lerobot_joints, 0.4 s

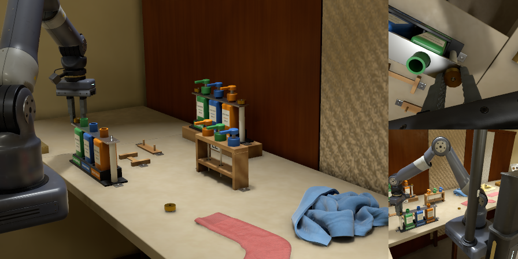R joints -53 42 79 0 59 8, 361 394 135, 0 0 -100, -70 72 0, 25. Torso joints 494. Base. Camera -243 -1394 549, 48 85 -24, 87 -50 -3
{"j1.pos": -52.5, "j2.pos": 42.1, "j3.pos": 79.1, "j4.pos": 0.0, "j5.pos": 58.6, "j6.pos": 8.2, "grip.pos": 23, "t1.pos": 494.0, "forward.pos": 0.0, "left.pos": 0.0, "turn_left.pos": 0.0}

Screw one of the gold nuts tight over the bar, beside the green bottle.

{"j1.pos": -52.6, "j2.pos": 42.0, "j3.pos": 79.3, "j4.pos": -0.1, "j5.pos": 58.6, "j6.pos": 60.8, "grip.pos": 0, "t1.pos": 494.0, "forward.pos": 0.0, "left.pos": -0.1, "turn_left.pos": 0.0}
